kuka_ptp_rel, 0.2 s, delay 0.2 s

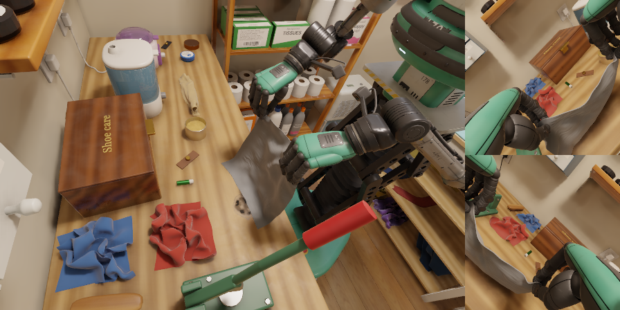R joints 4 25 -33 131 2 -76 29, 400 -69 200, 17 4 -98, 95 25 18, 0, tips 16 34 124, 22 47 125, 8 46 125, -12 47 122, -28 49 109. L joints -9 13 -16 134 5 -74 8, 395 118 200, 17 -4 -98, -95 25 -18, 0, tips 15 -43 123, 21 -57 125, 4 -55 124, -13 -51 122, -28 -54 109. Torso joints 441. Base. Camera 647 362 614, -24 -58 -78, -96 27 10

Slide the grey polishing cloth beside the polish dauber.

R: PTP_REL {A1 0.85, A2 0.11, A3 1.14, A4 0.52, A5 1.64, A6 -1.74, A7 -0.42}
L: PTP_REL {A1 2.51, A2 0.80, A3 -1.41, A4 0.13, A5 0.89, A6 -2.48, A7 2.13}
L: GRIP(0.5)
L: SET_thumb({thumb_x 0.9, thumb_y -5.2, thumb_z -2.9})
L: SET_index({index_x -0.2, index_y 2.9, index_z -1.8})
L: SET_middle({middle_x -0.2, middle_y 2.2, middle_z -1.0})
L: SET_ring({ring_x 0.0, ring_y 1.7, ring_z 0.0})
